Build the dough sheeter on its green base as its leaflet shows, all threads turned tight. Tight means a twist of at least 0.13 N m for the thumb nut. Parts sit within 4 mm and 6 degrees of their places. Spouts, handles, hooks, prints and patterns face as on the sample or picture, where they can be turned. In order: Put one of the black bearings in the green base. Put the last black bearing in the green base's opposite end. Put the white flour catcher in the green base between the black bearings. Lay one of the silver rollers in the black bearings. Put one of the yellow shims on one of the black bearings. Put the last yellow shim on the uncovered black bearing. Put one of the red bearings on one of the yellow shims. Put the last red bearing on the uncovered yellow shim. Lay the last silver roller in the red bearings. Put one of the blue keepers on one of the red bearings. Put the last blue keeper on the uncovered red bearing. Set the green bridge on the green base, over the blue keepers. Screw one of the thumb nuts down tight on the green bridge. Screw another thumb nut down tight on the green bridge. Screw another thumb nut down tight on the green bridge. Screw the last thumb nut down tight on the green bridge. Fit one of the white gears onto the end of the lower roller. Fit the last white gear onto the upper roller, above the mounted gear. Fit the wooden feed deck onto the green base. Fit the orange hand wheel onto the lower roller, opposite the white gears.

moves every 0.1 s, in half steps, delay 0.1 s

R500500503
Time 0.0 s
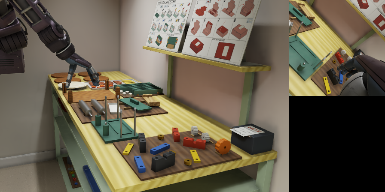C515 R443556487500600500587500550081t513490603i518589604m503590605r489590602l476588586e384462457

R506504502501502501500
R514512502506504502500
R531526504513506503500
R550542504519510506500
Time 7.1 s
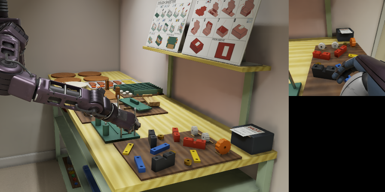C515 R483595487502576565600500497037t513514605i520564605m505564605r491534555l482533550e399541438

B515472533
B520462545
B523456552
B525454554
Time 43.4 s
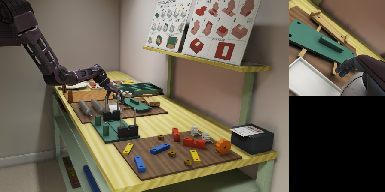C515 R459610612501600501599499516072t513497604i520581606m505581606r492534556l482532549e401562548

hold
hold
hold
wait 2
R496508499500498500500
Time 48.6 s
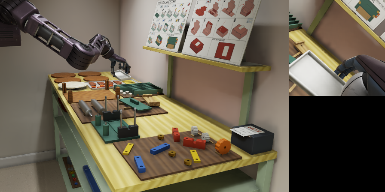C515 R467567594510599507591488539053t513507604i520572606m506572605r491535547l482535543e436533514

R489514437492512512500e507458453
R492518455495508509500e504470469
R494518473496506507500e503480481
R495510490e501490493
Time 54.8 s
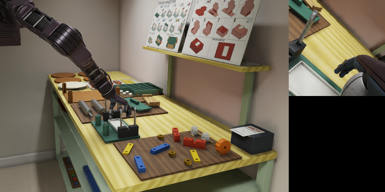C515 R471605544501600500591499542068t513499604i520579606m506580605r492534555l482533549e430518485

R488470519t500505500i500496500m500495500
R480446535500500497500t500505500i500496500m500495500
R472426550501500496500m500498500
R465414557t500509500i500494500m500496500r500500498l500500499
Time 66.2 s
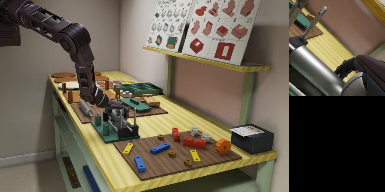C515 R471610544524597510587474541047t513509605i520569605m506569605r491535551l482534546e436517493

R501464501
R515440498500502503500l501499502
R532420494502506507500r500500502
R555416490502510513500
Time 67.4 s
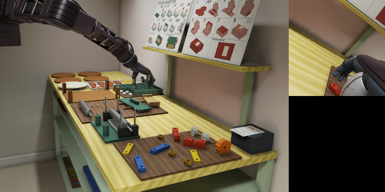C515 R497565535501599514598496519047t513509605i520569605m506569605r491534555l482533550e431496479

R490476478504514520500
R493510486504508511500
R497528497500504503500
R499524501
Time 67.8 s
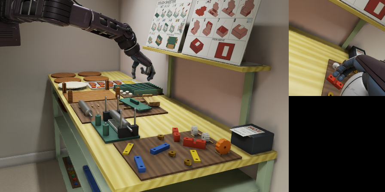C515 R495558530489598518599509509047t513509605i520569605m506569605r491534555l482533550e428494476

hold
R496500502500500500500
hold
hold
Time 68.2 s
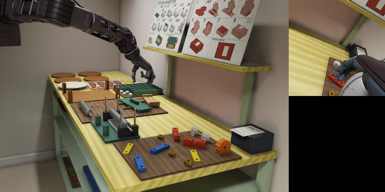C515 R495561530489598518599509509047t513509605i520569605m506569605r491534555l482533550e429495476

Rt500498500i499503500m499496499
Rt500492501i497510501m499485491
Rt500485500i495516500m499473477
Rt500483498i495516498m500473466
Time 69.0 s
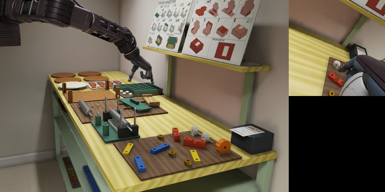C515 R495561530489598518599509509059t513491603i513588604m505537565r491534555l482533550e429495476

R500498503t500505501i499496501
R507492514501496499500t500511499i499490497
R512484529501490496500t500515493i499487493
R523472552501484490500t500515487i500487486
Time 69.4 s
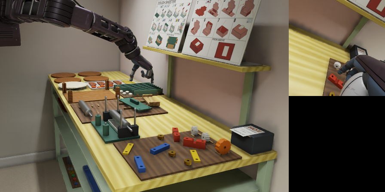C515 R496560532490598518599508511048t513498603i512580604m505537562r491534555l482533550e429495477

R531462573505478486500t500510488i501490489
R537458588508474485500t500510493i501490494
R536462593510474485500t500501500i500498499e536498550
R536472596518474486500t501507499i501493499m500500498r500500499l500500499e534496552
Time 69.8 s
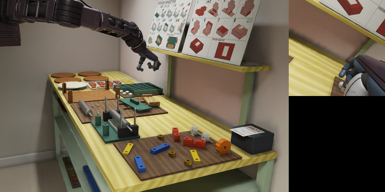C515 R503552547495598521596499527026t513513591i513566591m505537562r491534555l482533550e435496484

R532490584525478487500t500501499i500499500m499500500r500499500l501500500
R526526534529492491500t500506498i501494499m500500499r500500499l500500499
R519560482531506498500t500501500i500500501m500500501r500500501l500500501
R507572437524514503500t500501499i500496499l501500500
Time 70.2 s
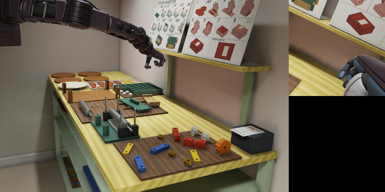C515 R510554560499593537592486536020t513516590i514561591m505537561r491534554l482533549e440497493

R496570417514518505500t501499500i500501500l500500501
R486568410509520505500
R479564415507520507500
R478554422503518505500
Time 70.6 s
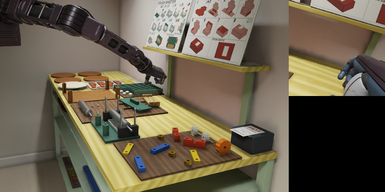C515 R510569543501588547597486522020t514516590i514562591m505537562r491534555l482533550e437502488

R477544432500516506500
R475540438500514506500
R477536442502512504500
R477536445499512504500
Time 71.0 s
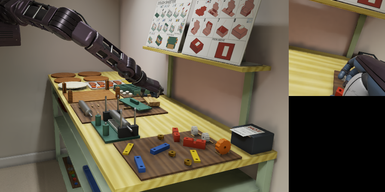C515 R506579528504588548599490511021t514516590i514562591m505537562r491534556l482533550e432505482

R477536445499512504500
R474532445499512504500
R471530442499510504500
R468528442497510503500
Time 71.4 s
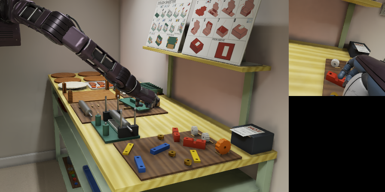C515 R501586516505588547600493503021t514516590i514562591m505537562r491534556l482533550e427508477

R459532432496514504500
R451536419496516504500
R446538410496518504500
R446538410495518506500e441528467
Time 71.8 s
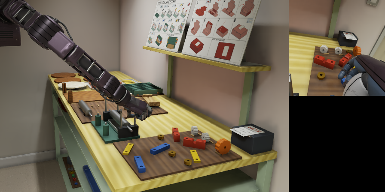C515 R493593501507589545600496493021t514516590i514562591m505537562r491534556l482533550e420511470

R453546421495516506500e449540479
R459556432496514504500e451558492
R473564455497510503500
R486566480
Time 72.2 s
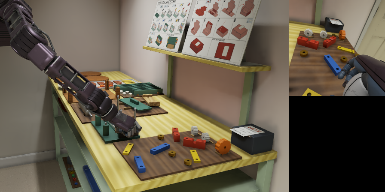C515 R484604484508590542598499482021t514516590i514562591m505537562r491534556l482533550e408519465

R494560495
R497546503
R499526504
hold
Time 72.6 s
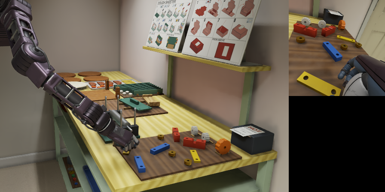C515 R483615483508591542598500481021t514516590i514562591m505537562r491534556l482533550e405534471

R499500501
hold
hold
R500506503
R502516504
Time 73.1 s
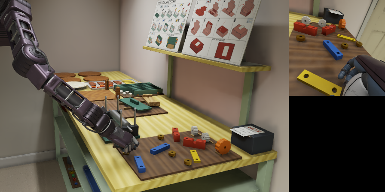C515 R483616483508591541598500481021t514516590i514562591m505537562r491534556l482533550e405535473

R502522504
R499522504
R499514504
R499504504
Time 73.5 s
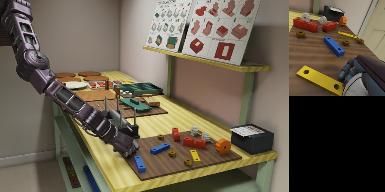C515 R483621483508591541598500481021t514516590i514562591m505537562r491534556l482533550e405540477

hold
Rt499500501i499501501
Rt499503501i500497501
Rt500505501i500496501
Rt500505500i500495500
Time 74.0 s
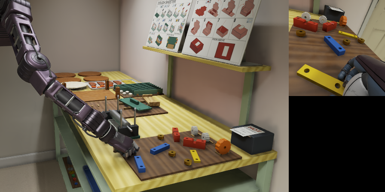C515 R483621483508591541598500481019t514517590i514561591m505537562r491534556l482533550e405541478

Ri501495500
Ri501495500
Rt500502500i501495500
Rt499497500i500495500
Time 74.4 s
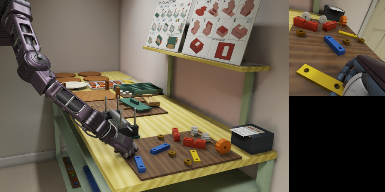C515 R483621483508591541598500481012t515521590i515555591m505537562r491534556l482533550e405541478

Rt499500500i500499500
Rt500506498i501495497m500500498r500500498l501500498
Rt501513496i502491495m500500497
Rt501514495i502489494r500500497
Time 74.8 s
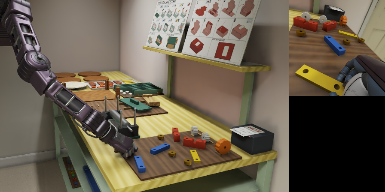C515 R483621483508591541598500481011t515522590i515553591m505537561r491534555l482533549e405541478

R499488501503500500500t500514495i502486493m500500497l501500498
R499474501506500500500r500500498
R500450500508502499500t500511496i502488495m500500497r500500498l500500498
R500426500510502498500t500506498i501492497r500500498l500500498
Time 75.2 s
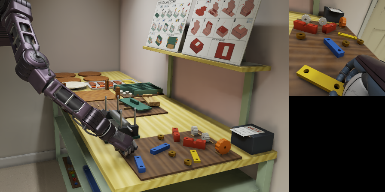C515 R483618483508590544598500481010t515523591i515554592m505537558r491534552l483533547e405539476

R497406500507500498500t500506497m500500497r500500498
R499398501t501508496i502491495r500500498l500500498
R498406506t501510495i502489494m500500498r500501498
R499422507t501511495i503488493m500501498r500501498l500501498
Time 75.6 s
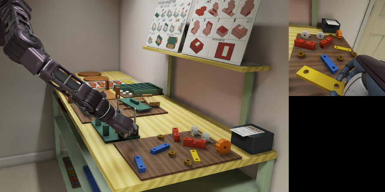C515 R483598482509588547598500480010t515523591i515554592m505537555r492534550l482533545e403523464

R499432507503498500500t501512494i503486492e493454481
R496434520506496502500t501514494i503485492r500501498e471482482
R488436540510494506500l500501499e462506485
R481456564515490510500e470524495
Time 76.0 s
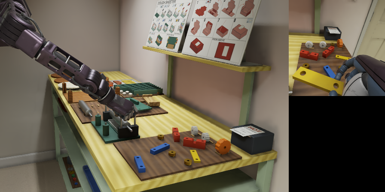C515 R483584486507587550598502483010t515523591i520553592m505538553r492535547l482534543e401510459

R475486582518488516500r500501500e483546507
R470508594517488520500e495552514
R468516594511490523500t504514493i494486491e501546517
R472510574500504521500e504526511
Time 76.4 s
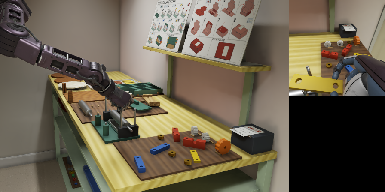C515 R477582503493580559598516491009t513523591i523552592m505538553r492536547l482535543e397517459

R482500545484526515500t505512493i493488492e495520506
R498486509476542503500t506514493i493486491e475542510
R513470479478552489500e461562517
R519462463482552478500i503486493
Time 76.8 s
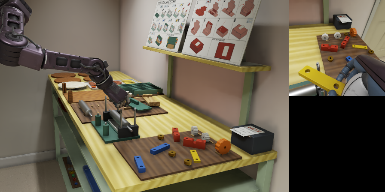C515 R474581509498586552593520470010t517523591i515553592m505538553r492536547l482535543e395524461

R519458458484548475500i502486492
R515470465490538478500
R510488480495526485500
R505500491497514492500i498485491
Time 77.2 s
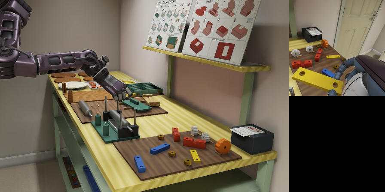C515 R479574501527588540580503441010t517523591i520553592m505538553r492536547l482535543e388535465

Rt501509496i497488494r500500499
Rt501505497i496492495
Ri496492496
Ri499493496
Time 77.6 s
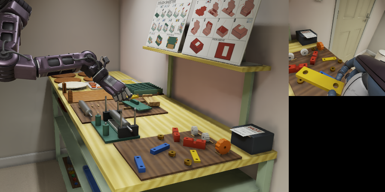C515 R479574500530587538578500438010t518523591i516553592m505538553r492536547l482535543e387537467

Rt499506497i500493497
R500500503
R500502503
hold
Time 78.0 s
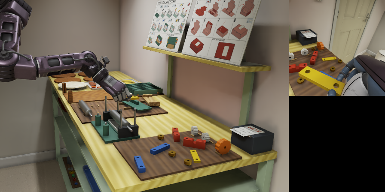C515 R479574500530587538578500438010t517523591i515554592m505538553r492536547l482535542e387537467

hold
hold
B498504506
B493515520
B486529538
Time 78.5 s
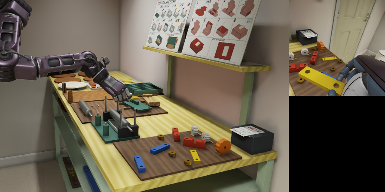C515 R480575501530587538579501438010t517523591i515554592m505538553r492536547l482535542e387537467

B479541553
Rt498505498i501493497 B475547560
B476548560
B479542553
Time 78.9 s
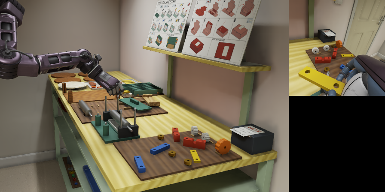C515 R467574528524588542587500450010t517523591i515554592m505538553r492536547l482535542e380537481

B485531540
B492516522
hold
hold
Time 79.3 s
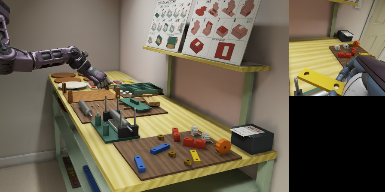C515 R453574549519587545592500461010t516523591i515554592m505538553r492536547l482535542e373537493

hold
hold
hold
hold
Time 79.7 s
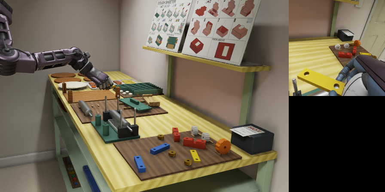C515 R455575549519587545592501461010t516523591i515554592m505538553r492536547l482535542e374537492

hold
hold
hold
hold
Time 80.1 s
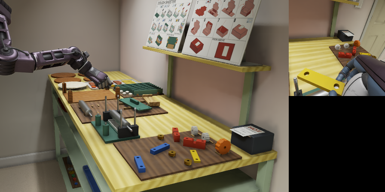C515 R454575549519587545592500461010t516523591i515554592m505538553r492536547l482535542e374537492

R502498494500506500500
R510500482500514500500
R521500468500522500500
R530498457500530500500
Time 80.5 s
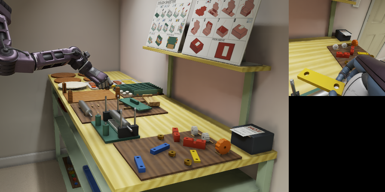C515 R455575547521587544590501457010t516523591i515554592m505538553r492536547l482535542e373538493

R532498451499534499500
R532500448499536499500
R532502448499538499500t499506497i502492496e516506515
R534504450500538500500
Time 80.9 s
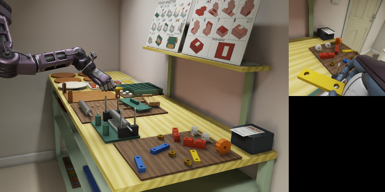C515 R462575536531587538577500437010t516523591i515554592m505538553r492536547l482535542e374541496

R535512451500536500500
R534522450499534499500i501492496
R531534453497534500500
R528540456499532499500t500507497i501490495
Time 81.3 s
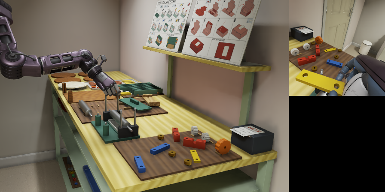C515 R470577525539587529558500419010t515523591i515554592m505538553r492536547l482535542e378542500

R523534467499524499500t500509496i502489494
R513522479500516500500t500510495i502487493
R505510491500508500500t501512494i503486492
Rt500508497i502490495
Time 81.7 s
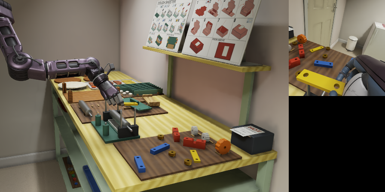C515 R476585517544587521542500409010t515523591i515554592m505538553r492536547l482535542e382545506

Rt499505497i501492496
hold
Rt500505498i501492496
R499502501500502497500
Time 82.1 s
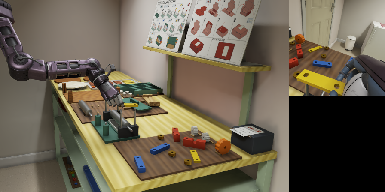C515 R476585516544587520541500409010t515523591i515554592m505538553r492536547l482535542e382545506

R500506500502504494500
R500510500502504494500e497504503
R499510501502504494500e499502504
R499510501501504496500
